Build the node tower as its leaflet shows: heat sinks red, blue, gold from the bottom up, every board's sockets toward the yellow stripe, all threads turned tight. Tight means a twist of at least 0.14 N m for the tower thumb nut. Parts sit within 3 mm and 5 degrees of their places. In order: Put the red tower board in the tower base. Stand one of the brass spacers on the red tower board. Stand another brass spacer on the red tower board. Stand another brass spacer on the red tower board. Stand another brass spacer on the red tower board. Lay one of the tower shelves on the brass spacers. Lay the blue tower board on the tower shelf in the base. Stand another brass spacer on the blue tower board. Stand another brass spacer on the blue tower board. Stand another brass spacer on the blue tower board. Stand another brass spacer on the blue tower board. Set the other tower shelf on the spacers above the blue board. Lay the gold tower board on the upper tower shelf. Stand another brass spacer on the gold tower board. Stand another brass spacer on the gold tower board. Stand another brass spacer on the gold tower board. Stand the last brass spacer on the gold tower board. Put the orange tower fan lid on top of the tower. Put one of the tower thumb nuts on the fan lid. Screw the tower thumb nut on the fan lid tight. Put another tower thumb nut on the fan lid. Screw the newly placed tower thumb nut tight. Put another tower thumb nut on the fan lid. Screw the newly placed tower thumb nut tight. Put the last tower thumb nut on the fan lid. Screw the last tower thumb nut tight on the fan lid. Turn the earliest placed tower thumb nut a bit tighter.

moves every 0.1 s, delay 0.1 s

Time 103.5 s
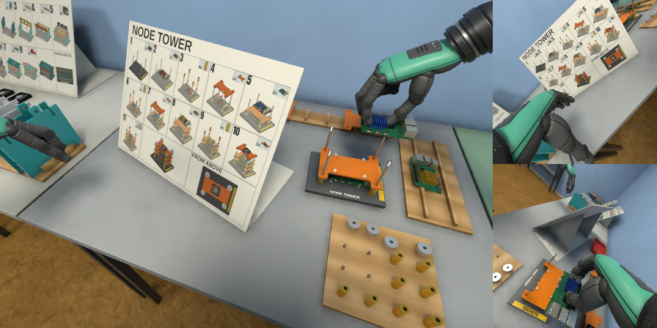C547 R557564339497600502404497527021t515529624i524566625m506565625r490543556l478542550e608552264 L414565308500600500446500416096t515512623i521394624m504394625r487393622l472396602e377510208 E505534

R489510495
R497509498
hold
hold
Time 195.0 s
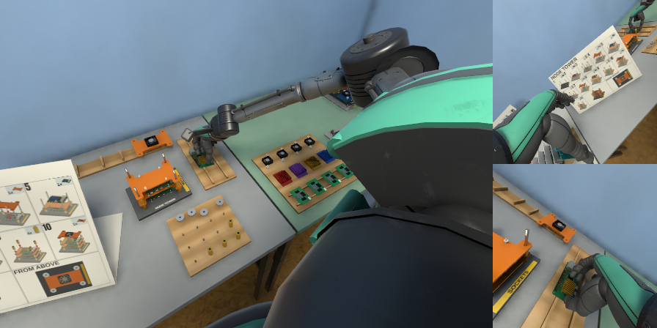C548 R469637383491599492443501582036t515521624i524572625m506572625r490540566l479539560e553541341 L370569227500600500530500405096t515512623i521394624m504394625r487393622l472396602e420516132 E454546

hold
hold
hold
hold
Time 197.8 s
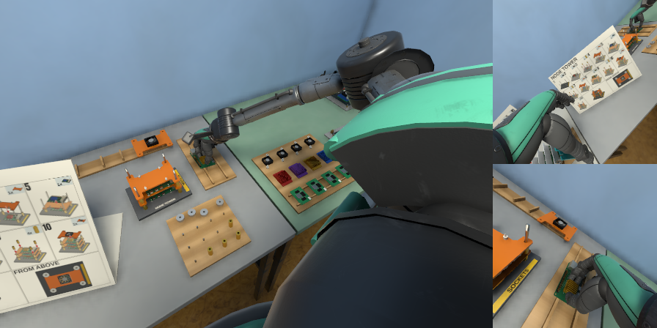C548 R469639383491599493443501582021t515527624i524563626m507564625r490540559l479540554e552542341 L370569227500600500530500405096t515512623i521394624m504394625r487393622l472396602e420516132 E454546

R500495500r500501498l500501498
R500490500
R500484500
R500483499r499501499l500501500
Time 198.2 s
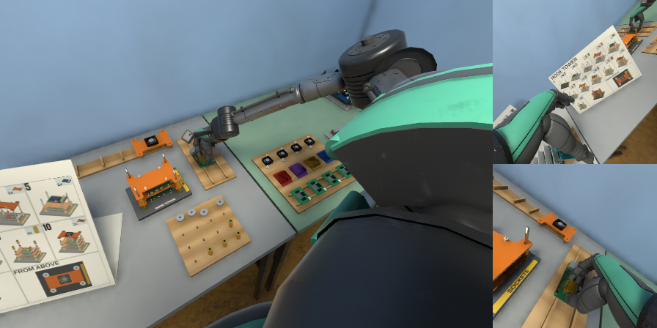C548 R469637383491599493443501582021t515527624i524563626m507564625r490541557l478541551e553541341 L370569227500600500530500405096t515512623i521394624m504394625r487393622l472396602e420516132 E454546

R500487499
R501493500
R500497500
hold
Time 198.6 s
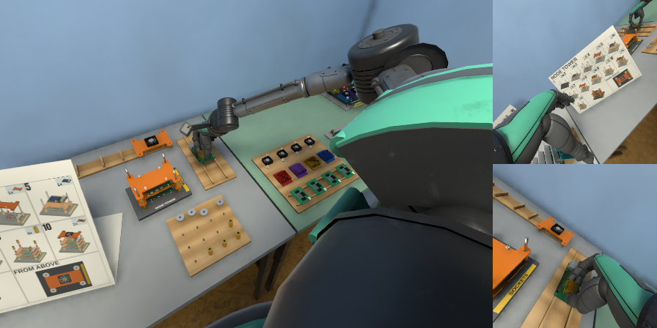C548 R469632383491599493443501582021t515527624i524563626m507564625r490542556l478542551e556539341 L370569227500600500530500405096t515512623i521394624m504394625r487393622l472396602e419516132 E454546

hold
R498497499500502500500
R496494497500505500500
R493489493500509499500e495495502
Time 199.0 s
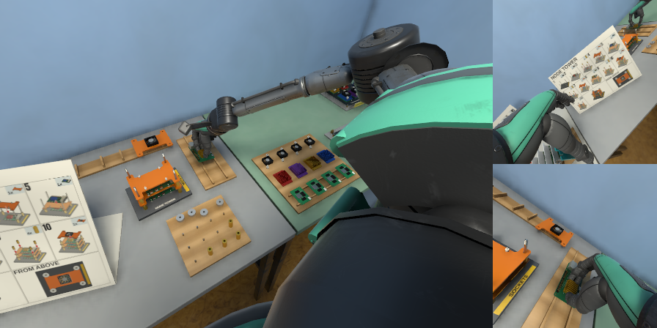C548 R468631382491599493445501584021t515527624i524563626m507564625r490542556l478542551e556539341 L370569227500600500530500405096t515512623i521394624m504394625r487393622l472396602e420516132 E454546

R490485489499514498500
R488482487499517498500
R487481486499519498500
R486480486499519498500
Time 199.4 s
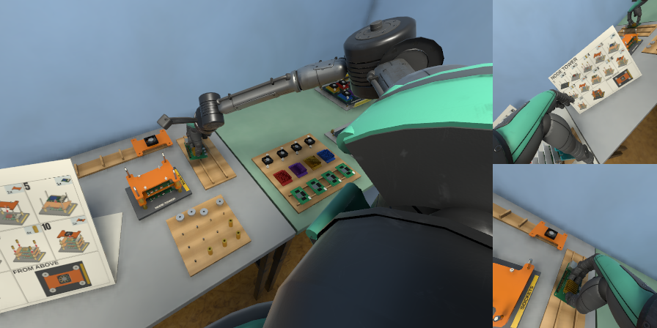C548 R464624378492599493464503593021t515527624i524563626m507564625r490542556l478542551e553537342 L370568227500600500530500405096t515512623i521394624m504394625r487393622l472396602e420516132 E454546

R486480486499519498500t501517495m499494498r500501500
R486480486499519497500
R486482486499519497500
R485484486499519497500e470494502
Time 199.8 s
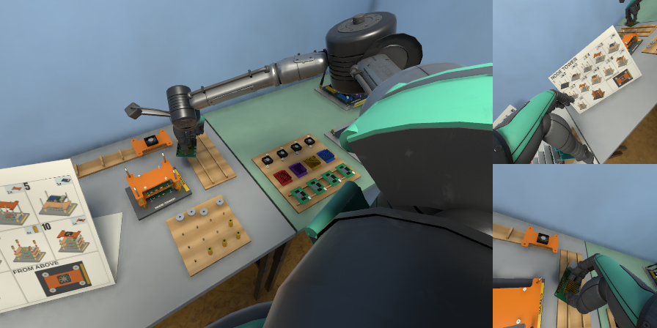C548 R458616372494600494492505600021t514528624i523563626m506564625r490543556l478542551e545536343 L370568227500600500530500405096t515512623i521394624m504394625r487393622l472396602e420516132 E454546

R486486486499519497500
R486488486499519497500
R486491486499519497500
R486494486500519497500
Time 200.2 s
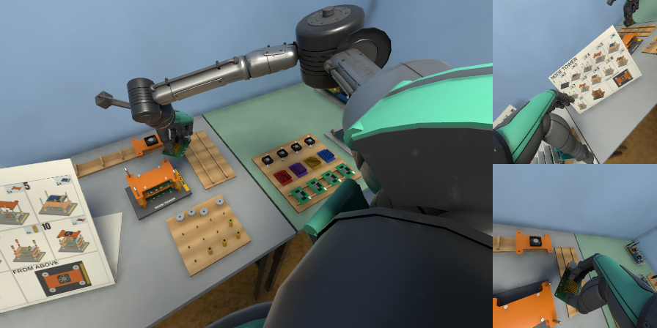C548 R453610366496600495521506598021t514528624i523563626m506564625r490543556l478542551e533534343 L370568227500600500530500405096t515512623i521394624m504394625r487393622l472396602e420516132 E454546

R486495486500519497500
R486497486500518497500
R486497486500518497500t503517496i499489497
R486499486500519496500e466503488
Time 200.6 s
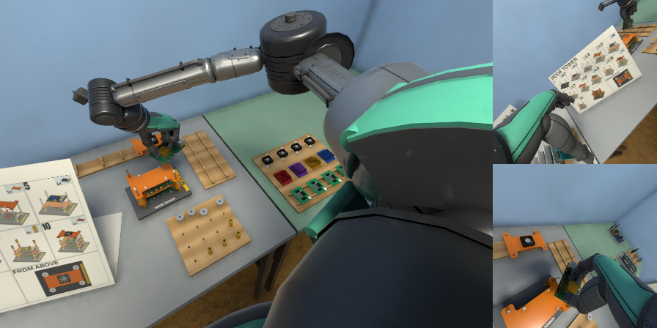C548 R447608360499600496547504588021t514528624i523563626m506564625r490543556l478542551e519535341 L370568227500600500530500405096t515512623i521394624m504394625r487393622l472396602e420516132 E454546

R486500486500519496500e466503486
R486500486500519496500
R487501486500518496500
R488502488500516497500
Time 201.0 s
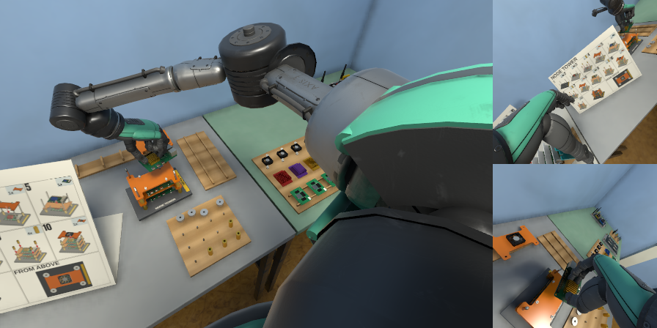C548 R441609355503600496568501574021t514528624i524563626m506564625r490543556l478542551e505538336 L370569227500600500530500405096t515512623i521394624m504394625r487393622l472396602e420516132 E454546

R490505490500514498500
R494510494500509498500
R498511498
R500507500
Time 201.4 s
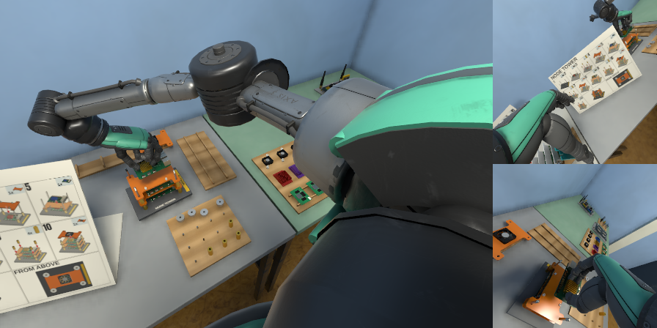C548 R437612351507600495581498558021t514528624i524563626m506564625r490543556l478542551e495542329 L370569227500600500530500405096t515512623i521394624m504394625r487393622l472396602e420516132 E454546

hold
R500500500
hold
R500500500501501501500
R500501502502501502500
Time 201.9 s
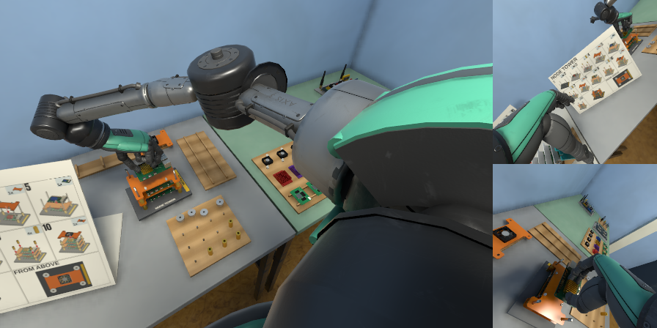C548 R437613351507600495581498558021t514528624i524563626m506564625r490543556l478542551e494543328 L370569227500600500530500405096t515512623i521394624m504394625r487393622l472396602e420516132 E454546

R500504504502501502500
R500511503502500501500
R500517502502500501500
R500516501
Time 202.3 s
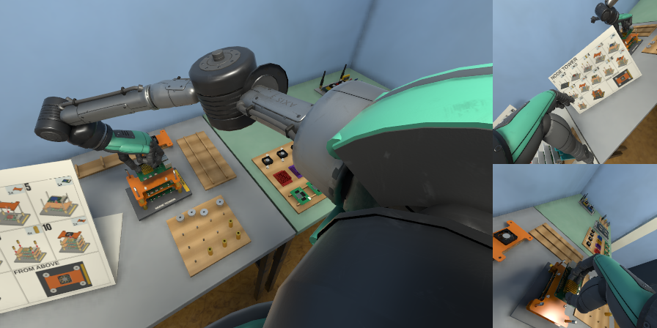C548 R437616352504600497582498557021t514528624i524563626m506564625r490543556l478542551e495544328 L370569227500600500530500405096t515512623i521394624m504394625r487393622l472396602e419516132 E454546

R500511500t503517495i498488496m500494498
hold
R500501500
R500500500
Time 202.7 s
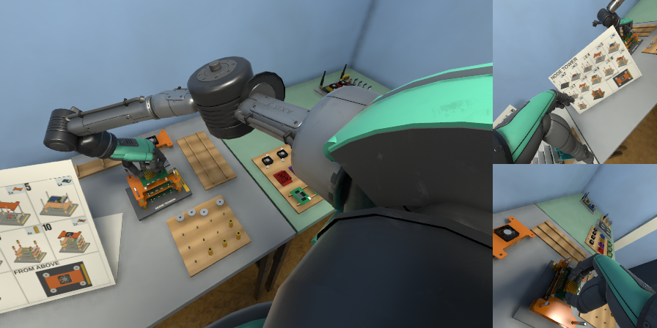C548 R437621352504600498582498557021t515528624i524563626m506564625r490543556l478542551e494547327 L370569227500600500530500405096t515512623i521394624m504394625r487393622l472396602e420516132 E454546

hold
hold
R500502500499500500500
R501504500498501500500
R501506500
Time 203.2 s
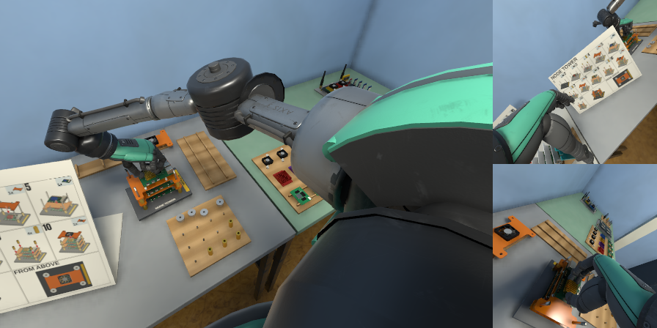C548 R437622352504600497582499557021t515528624i524563626m506564625r490543556l478542551e494547327 L370569227500600500530500405096t515512623i521394624m504394625r487393622l472396602e420516132 E454546

R500506500
hold
hold
hold
Rt502508498i499494498m500497499
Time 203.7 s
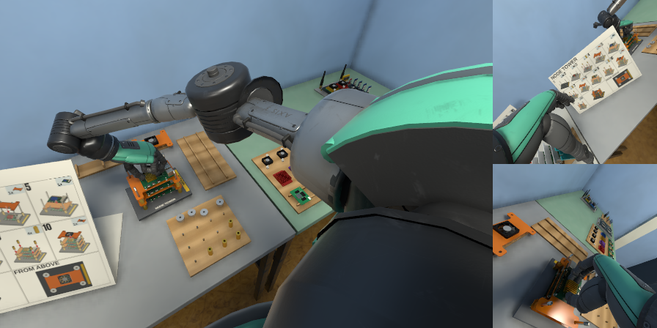C548 R437623352503600497582499557022t515527624i524564626m506564625r490543556l478542551e493548326 L370569227500600500530500405096t515512623i521394624m504394625r487393622l472396602e420516132 E454546

Rt499500500i500500501m500499500
Rt500499500i500501500m500501500
Rt500499500i500502500m500502500
Rt500498500i500502499m500503500
Rt500498500i500503500m500503500
Rt500495500i500507500m500505500r500498503l501498502
Rt501497500i499505500r500497504l500499503
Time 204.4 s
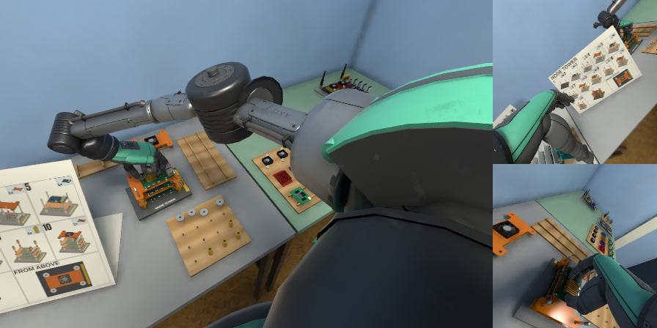C548 R437623352503600497582499557028t514524624i524567626m506568625r490543556l478542551e493548326 L370569227500600500530500405096t515512623i521394624m504394625r487393622l472396602e420516132 E454546

Rt501499500r500498506l501498505
Rl500499504
Rm500502500
Rr500500502l500500502
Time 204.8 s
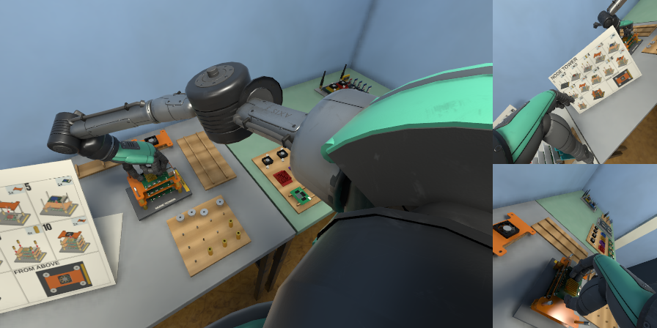C548 R437623352504600497582499557034t515522624i523571626m506570625r490540563l478540557e493548326 L370569227500600500530500405096t515512623i521394624m504394625r487393622l472396602e420516132 E454546

Rr500500502
Rr500500502l501500502
Rm500502501r500500502
hold
R500497500
R500492500
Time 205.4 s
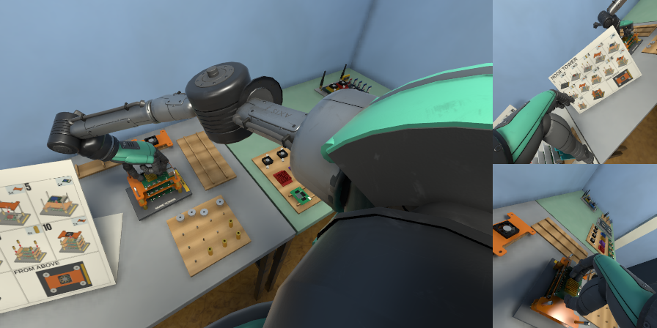C548 R437623352504600497582499557034t515522624i523571626m506571625r490540565l479540559e493548326 L370569227500600500530500405096t515512623i521394624m504394625r487393622l472396602e420516132 E454546

R500484500e502489505
R500476500m500499500
R501475500
R500480500
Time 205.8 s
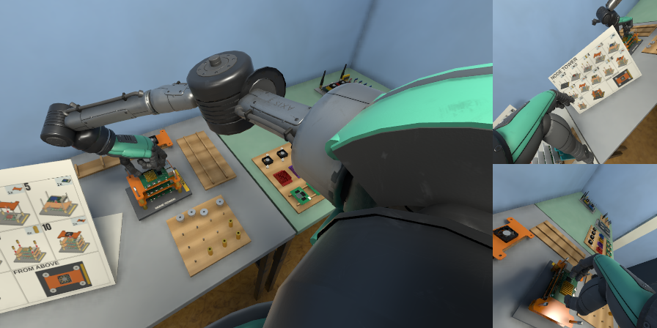C548 R437617352503600497582499557035t515522624i523571626m506572626r490540566l479540559e494544328 L370569227500600500530500405096t515512623i521394624m504394625r487393622l472396602e420516132 E454546

R500488500
R500495500
hold
hold
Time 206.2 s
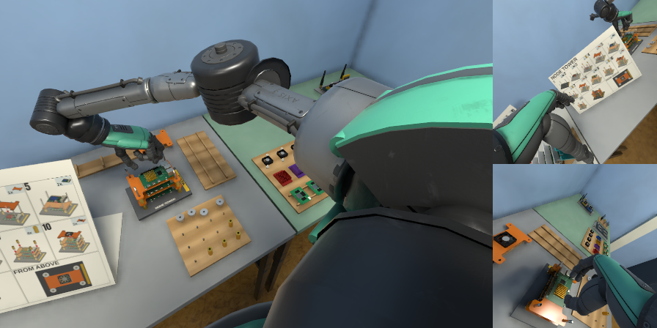C548 R437611352503600497582499557034t515522624i523571626m506572626r490540566l479540559e495542329 L370568227500600500530500405096t515512623i521394624m504394625r487393622l472396602e420516132 E454546

R504500498500498500500t500505500i500495500m500494500
R510500495500495500500t500505499i500496499m500497499
R519499491501492500500t500502500i500497500m500497500
R527500487501489501500t500502500i500498500m500498500
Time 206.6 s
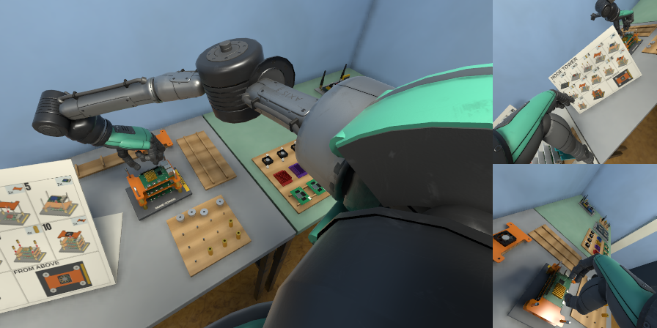C548 R439611351504600497580499559027t515526624i523568626m506568626r490540566l479540559e498542331 L370569227500600500530500405096t515512623i521394624m504394625r487393622l472396602e420516132 E454546

R534502484501485501500t500507499i500496499m500495499r500500499l500500499e538492520
R538504482501483500500t500501500i500499500m500499500r500500501l500500501e539492517
R540507480501483499500r500500501e537496513
R539510480502483500500r500500501e536498510
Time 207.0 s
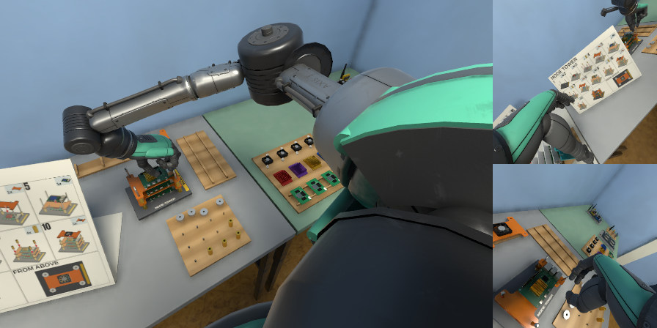C548 R453612345503600500567498575019t515530624i523565625m506564625r490540565l478539559e514539339 L370568227500600500530500405096t515512623i521394624m504394625r487393622l472396602e420516132 E454546

R539514480502483500500t500499500e535500508
R539515480501483500500e533501505
R539516480501483499500e531502503
R540516480501483499500e533502502
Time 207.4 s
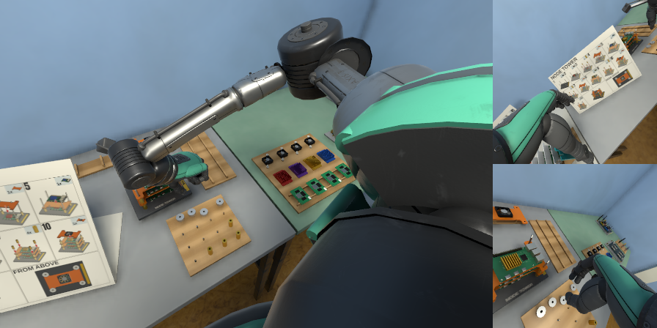C548 R470617336502600503546496589023t515528624i523566626m506566626r490540566l478539560e529538343 L370568227500600500530500405096t515512623i521394624m504394625r487393622l472396602e420516132 E454546

R540517480502483500500e532504500
R538517481502483500500e530503499
R534516483501485499500e528506497
R527516487501489499500e527512496
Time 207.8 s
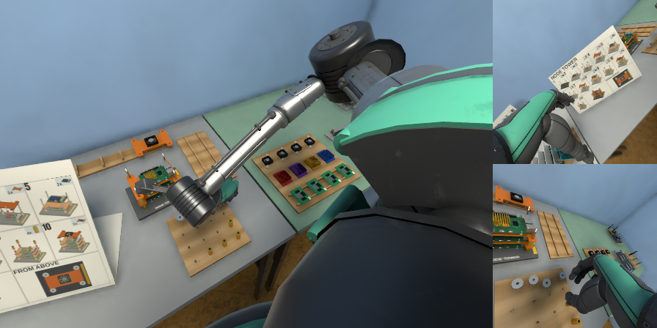C548 R486625328501600506522494597023t515528624i523566626m506566626r490540566l478539560e542540343 L370568227500600500530500405096t515512623i521394624m504394625r487393622l472396602e420516132 E454546

R516515493501494500500e518513496
R507513497e507511497
R501507500
hold
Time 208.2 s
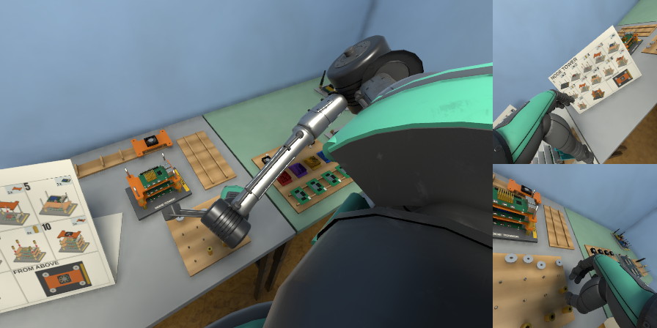C548 R494631324501600507511493599023t515528624i523566626m506566626r490540566l478539560e550545341 L370568227500600500530500405096t515512623i521394624m504394625r487393622l472396602e419516132 E454546

hold
hold
R500503500
R500508500499499500500e502507498
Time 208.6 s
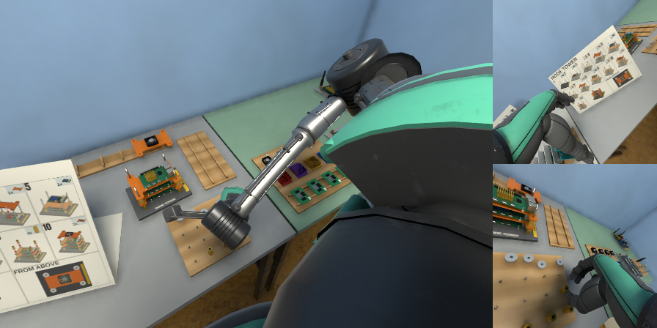C548 R494632324501600507511493599023t515528624i523566626m506566626r490540566l478539560e550545341 L370569227500600500530500405096t515512623i521394624m504394625r487393622l472396602e420516132 E454546

R500513500e504511497
R500515500499500500500
R499513500
R499509500
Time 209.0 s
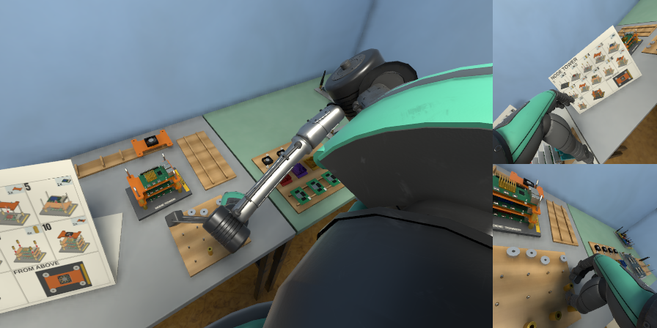C548 R494637324501600505510494599023t515528624i523566626m506566626r490540566l478539560e550549341 L370568227500600500530500405096t515512623i521394624m504394625r487393622l472396602e420516132 E454546

R500504500
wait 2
R500500500
Rt500502501i500497500m500497500
Rt500504501i500494500m500494500
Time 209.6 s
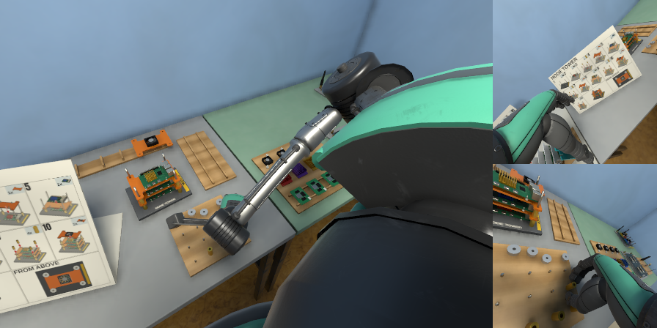C548 R494639324501600505511494599023t515528624i523566626m506566626r490540566l478539560e549550340 L370569227500600500530500405096t515512623i521394624m504394625r487393622l472396602e420516132 E454546

Rt500505500
Rt500506500i500494500m500494500
Rt500506500i500494500m500494500
Rt500505500i500494500m500494500
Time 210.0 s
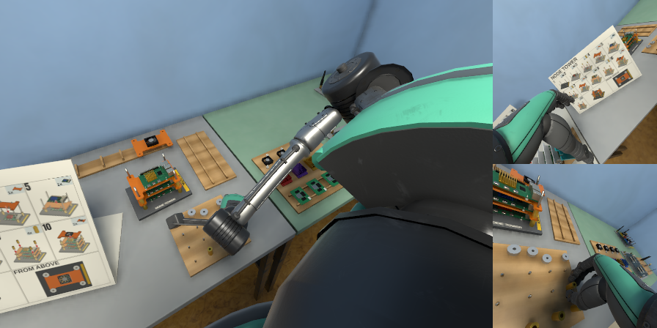C548 R494639324501600505510494599012t515533625i524560626m506560626r490540566l478539560e549550340 L370569227500600500530500405096t515512623i521394624m504394625r487393622l472396602e420516132 E454546

Rt500506500i500493500m500494500
Rt500503499i500498499m500498499
Rt500508497i499497498m499497497r500500498l501500498
Rt501509497m499496497r500500497
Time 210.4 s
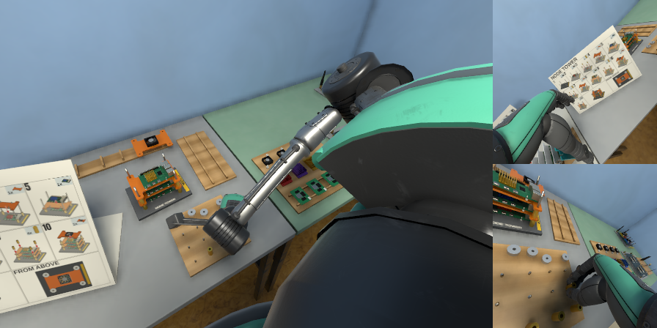C548 R494639324501600506510494599004t515536625i524555627m507556627r490540566l478539560e549550340 L370569227500600500530500405096t515512623i521394624m504394625r487393622l472396602e420516132 E454546

Rt501509497i499495498m500495498r500500497l501500497
Rt500508498r500500497
Rr500500497l500500498
Rr500500497l500500498
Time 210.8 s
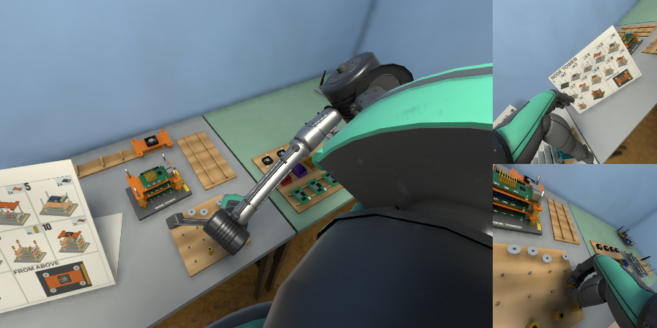C548 R494639324501600505510495599003t516537624i524555625m506555626r490540563l479540557e549550340 L370569227500600500530500405096t515512623i521394624m504394625r487393622l472396602e420516132 E454546

hold
Rr500501497l500501498
R500498500
R500493500
